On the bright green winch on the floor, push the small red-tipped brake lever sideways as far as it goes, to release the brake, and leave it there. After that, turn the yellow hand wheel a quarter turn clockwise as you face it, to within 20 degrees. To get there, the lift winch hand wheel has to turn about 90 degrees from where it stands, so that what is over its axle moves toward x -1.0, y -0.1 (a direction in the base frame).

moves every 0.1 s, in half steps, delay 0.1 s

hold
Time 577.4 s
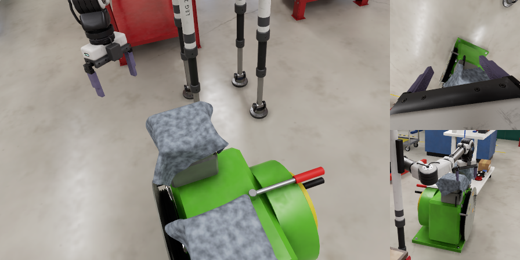C548 R433624407502599486560510580110e434591503

hold
Re500498500
Re502496501
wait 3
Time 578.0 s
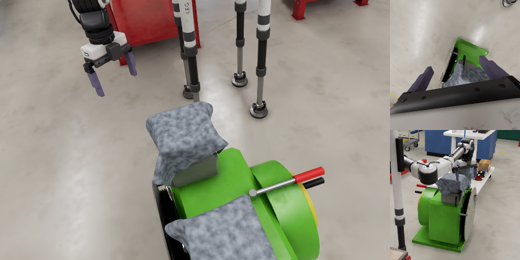C548 R433624407502599486560510580110e434590503

hold
R517488492497486503460
R538478484493470506460
R560470474487456510460
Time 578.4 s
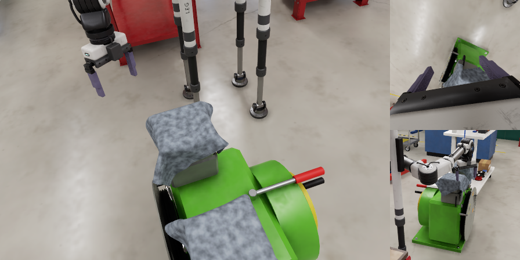C548 R434624407502599486557511582110e434590502

R576466468483444514500e498492486
R588468465484438517500e496490479
R594472465483436519460e497494477
R596480466482436521500e499496473
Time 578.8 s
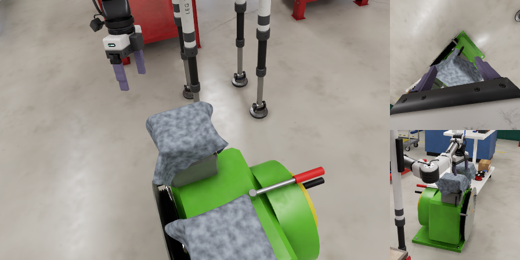C548 R449617401500597476520524595083e433589499

R597486469483436523500
R597494469484438526500
R599500470486438527500
R597508473485440528500e503492453
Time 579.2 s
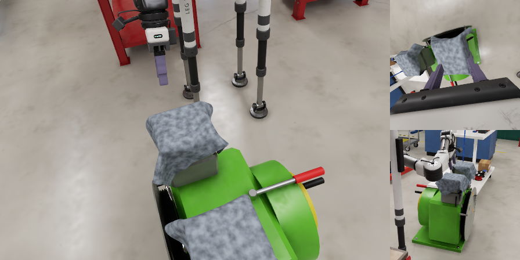C548 R470614394498593463470535589058e433588492

R596514475484440530500e503488453
R596520475485442533500e505488445
R596526477486442536500e509488436
R595530479486444537500e510486432
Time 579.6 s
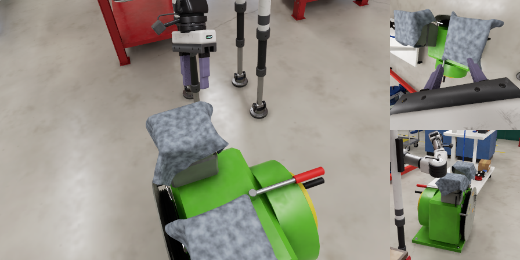C548 R491617388496588452428530562058e434586481

R592536480486444537500e517484427
R591540482487446540500e520484421
R589544483488446543500e527482414
R586548484488448543500e539478408
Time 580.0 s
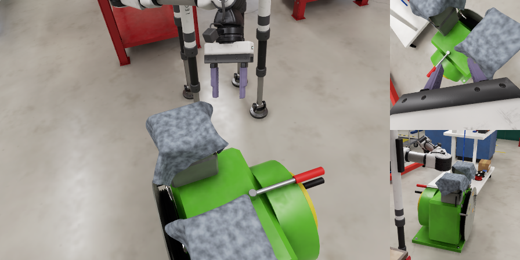C548 R511624383493580441403510524058e437583465

R583552485489450545500
R583554485488452547500
R582556484490452548500
R578560487491454549500e581488396
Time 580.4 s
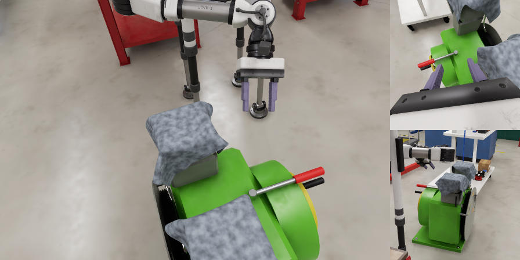C548 R529635380492572431404477487058e447579444

R576564488495454550500e592488401
R574570487501454551500e602492409
R574572487506454551500e604494419
R572576486506454551500e606502429
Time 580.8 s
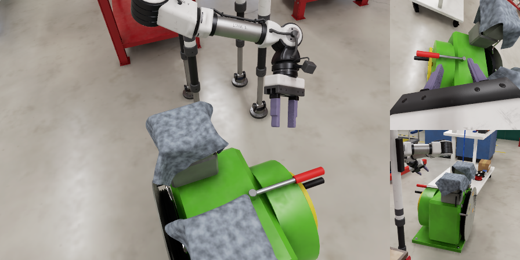C548 R546649377491566426429443458058e467577423

R567578486506454551500e608506439
R564582485508454552500e610508448
R559582480508454552500
R550584472507456549500
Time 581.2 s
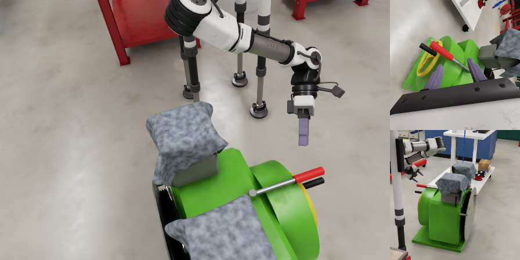C548 R560666374491566425473426438058e490578409

R538582464506458546500e564542485
R521566459505470533500e520562500
R504552460503484519500e495556506
R496534465501494507500
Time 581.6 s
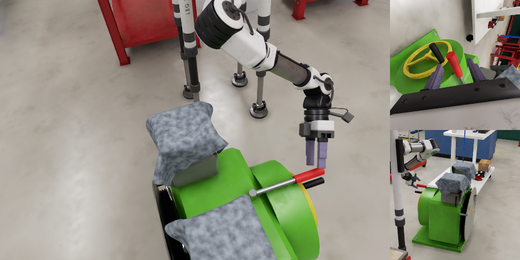C548 R568683366491566425516427434058e504586405

R495522476
R498510486
hold
hold
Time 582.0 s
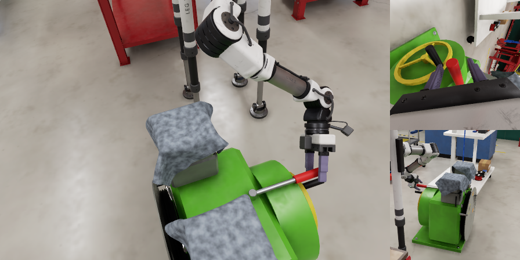C548 R568688361491566425521428434058e504591406

hold
R500498500500500500460
R500500500500500500460
R500500500500500500460
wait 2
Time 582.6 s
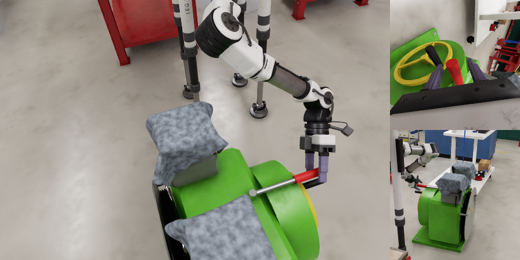C548 R568688361491566426521428434052e504591406

R500500500500500500468
hold
hold
R499492497500500496500
R498480499503498488500
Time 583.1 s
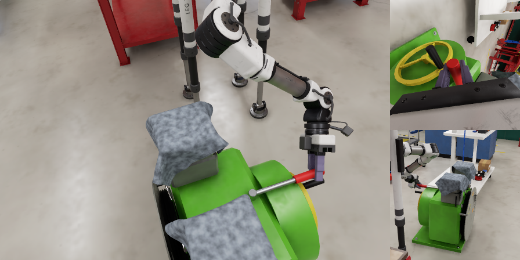C548 R568689361491566426521428433024e504591406

R495462498507500479500
R493442497509502471500
R489424495509504465500e420450522
R484414493508504462500
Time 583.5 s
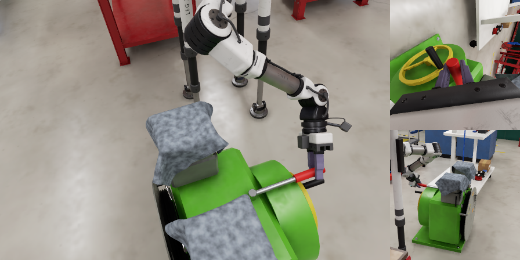C548 R568685361501571429514430430025e496588408

R478418490507504464500
R474426489507506464500
R471432487509506465500
R466434487509506465500
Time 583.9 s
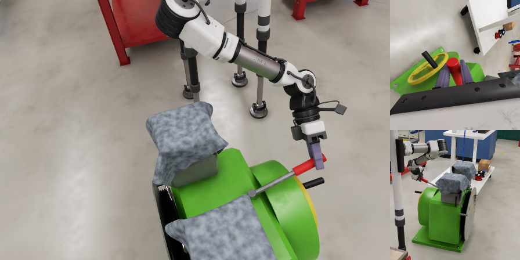C548 R566670361520573435495435424024e478579415

R463438486509504465500e432468551
R459442484509504465500
R457446483510504467500
R459456484509506471500
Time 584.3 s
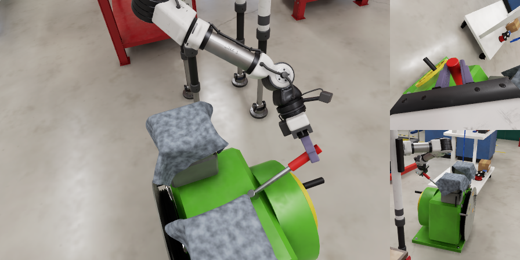C548 R560658359540571441479445419024e464573425

R466468487506506476500
R478482490505502485500
R487494494503500493500
R490496493502502495500
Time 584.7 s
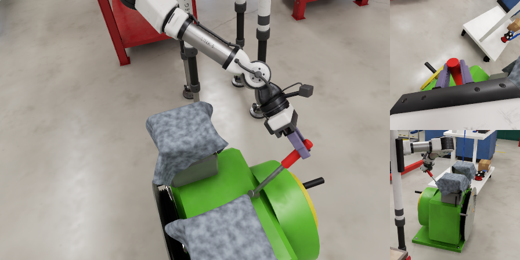C548 R554651357550566444469453417024e457569432

hold
hold
R494500495500502500540
R495502496499502502540
R499502497501502503540
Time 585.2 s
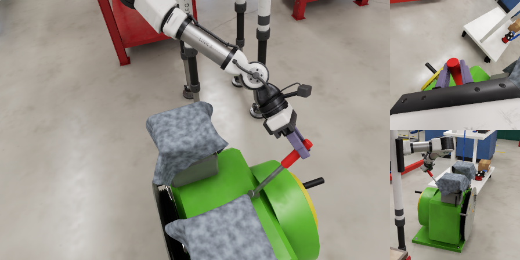C548 R554650357552565444468454417024e457569433

R503498499501502503540
R516484503499502502536
R531470509498502505500
R553470519495502517500
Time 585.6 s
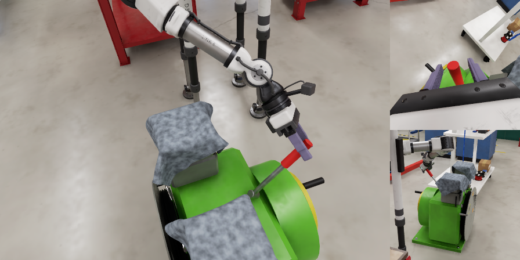C548 R556648357550566443468453418066e457568432

R570482529491504531500e564478445
R574516535488506541500e590494426
R569550537489506543500e610516420
R556580536491506544500e619534424
